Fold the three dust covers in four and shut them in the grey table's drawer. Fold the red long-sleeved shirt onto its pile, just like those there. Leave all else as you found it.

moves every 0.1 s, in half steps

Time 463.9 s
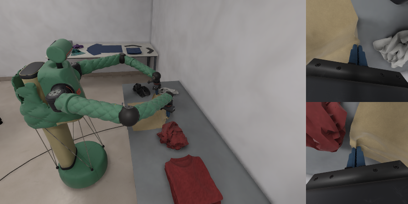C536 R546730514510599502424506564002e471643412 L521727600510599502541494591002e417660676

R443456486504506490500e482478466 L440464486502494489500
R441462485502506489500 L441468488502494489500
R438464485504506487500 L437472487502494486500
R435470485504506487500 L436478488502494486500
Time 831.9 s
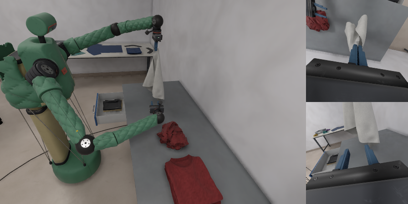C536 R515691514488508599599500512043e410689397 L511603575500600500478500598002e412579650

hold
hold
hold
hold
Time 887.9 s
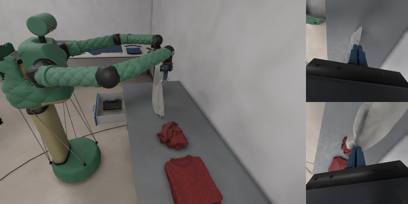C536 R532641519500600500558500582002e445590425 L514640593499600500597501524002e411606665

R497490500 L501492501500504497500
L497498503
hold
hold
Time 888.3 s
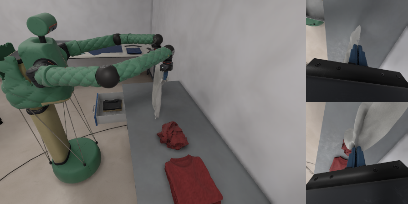C536 R532640519500600500558500581002e444590425 L515640594500600500598500522002e411605665

hold
R495494503500502500500 L494496500e509498484
R493492505 L494496500e509498484
Le509504484
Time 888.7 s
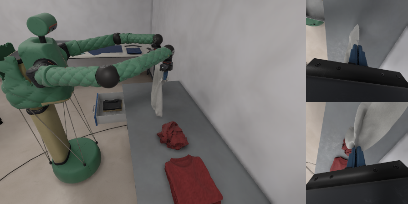C536 R531640519500600500559500581002e444590425 L515640593500600500598500522002e410604665

L496498502
hold
hold
hold
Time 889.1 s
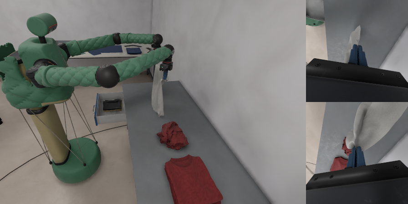C536 R531640519500600500559500581002e444590425 L515640593500600500598500522002e410604665

hold
hold
hold
hold
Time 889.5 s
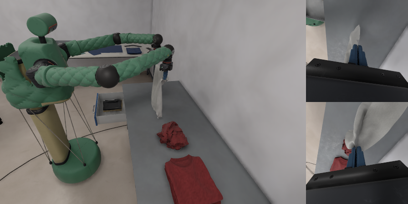C536 R531640519500600500559500581002e444590425 L515640593500600500598500522002e410604665

hold
hold
hold
hold
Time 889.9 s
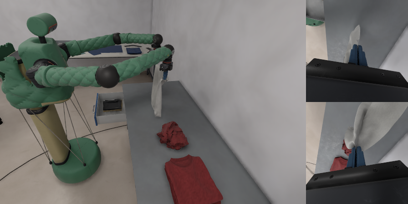C536 R531640519500600500559500581002e444590425 L515640593500600500598500522002e410604665

hold
hold
hold
hold
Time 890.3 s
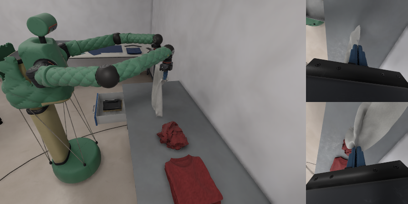C536 R531640519500600500559500581002e444590425 L515640593500600500598500522002e410604665

hold
hold
hold
hold
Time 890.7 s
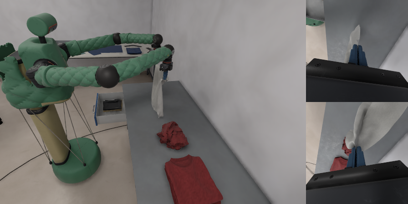C536 R531640519500600500559500581002e444590425 L515640593500600500598500522002e410604665

hold
hold
hold
hold
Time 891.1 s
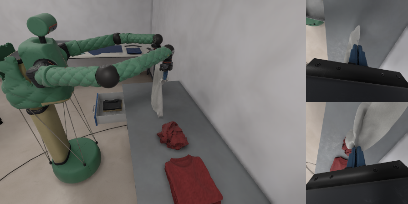C536 R531640519500600500559500581002e444590425 L515640593500600500598500522002e410604665

hold
hold
hold
hold
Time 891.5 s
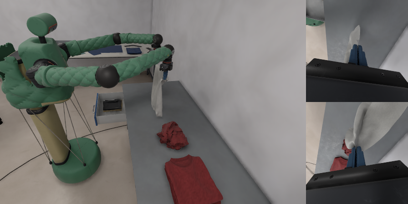C536 R531640519500600500559500581002e444590425 L515640593500600500598500522002e410604665

hold
hold
hold
hold
hold
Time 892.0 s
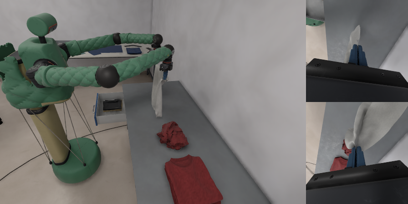C536 R531640519500600500559500581002e444590425 L515640593500600500598500522002e410604665

R506498505 L505498510501500499500
R519502509500500497500 L515500519500500497500
R533504514500500494500e521510548 L528504528500500494500
R539506516501500493500e523510553 L536508535501500493500
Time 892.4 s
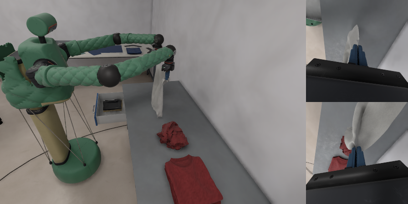C536 R537641521502600500559498581002e446590428 L519641597502600500598498522002e411604664

R543506517501500493500 L539508540502500491500
R545508519501500493500 L539508540502500491500
R546506517502500491500 L542506540502500491500
R543506515502500491500 L539504537501500493500
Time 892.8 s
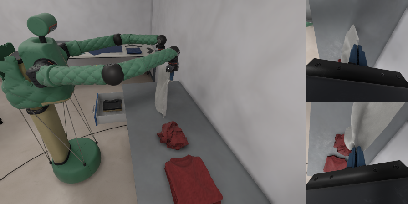C536 R547643524507600502559494581002e448592435 L528643605507600502597493522002e412606663

R535504512501500493500 L531502531503500494500
R525500511 L521502521
R510498509500500497500 L509500514501500496500
L500496506500500497500
